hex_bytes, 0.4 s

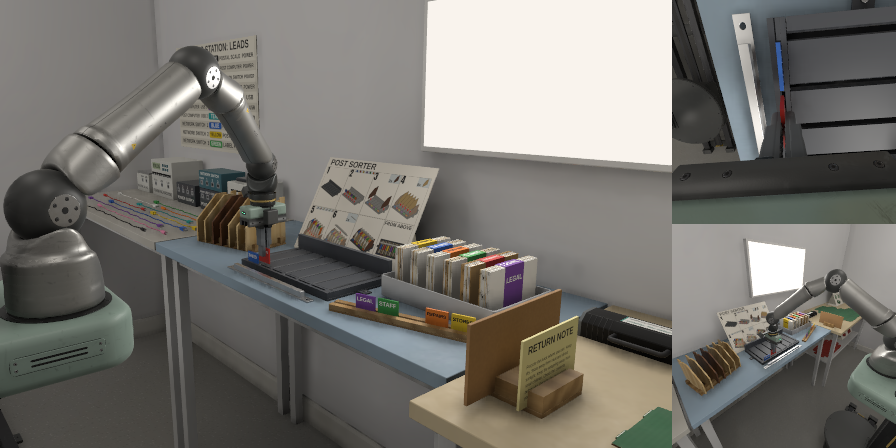R -185 377 1428, 0 100 0, 77 0 64, 3. Base. Camera 1238, 0 21 98, 100 0 0

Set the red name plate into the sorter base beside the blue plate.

7FE80482A800800800FFF800800800
